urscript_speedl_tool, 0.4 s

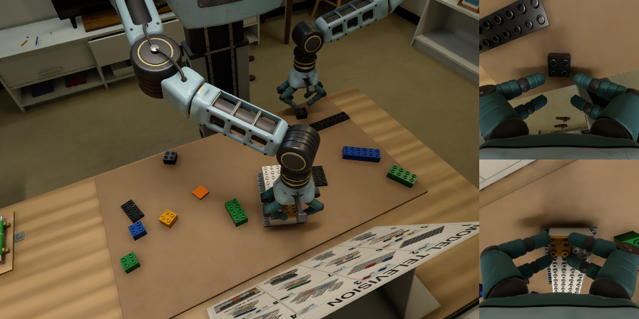R 87 646 392, 0 100 0, -100 0 -8, 20, tips 19 -18 109, 19 18 108, -19 18 109, -19 -18 109. L 157 648 785, 0 100 0, -99 0 -12, 33, tips 19 25 109, 19 -25 109, -19 -25 109, -19 25 109. Base. Camera 682, -4 75 66, 100 5 0

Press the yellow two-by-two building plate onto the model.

speedl(in_tool([0.004, -0.002, -0.024, 0.01, 0.02, 0.00]), a=5) # right
rq_move(245) # right
set_thumb([0.000, 0.000, 0.000]) # right
set_index([0.000, 0.000, 0.000]) # right
set_middle([0.000, 0.000, 0.000]) # right
set_ring([0.000, 0.000, 0.000]) # right
speedl(in_tool([0.002, 0.000, 0.000, 0.00, 0.00, 0.00]), a=5) # left
rq_move(181) # left
set_thumb([0.000, 0.000, 0.000]) # left
set_index([0.000, 0.000, 0.000]) # left
set_middle([0.000, 0.000, 0.000]) # left
set_ring([0.000, 0.000, 0.000]) # left
set_base([0.000, 0.000, 0.000])
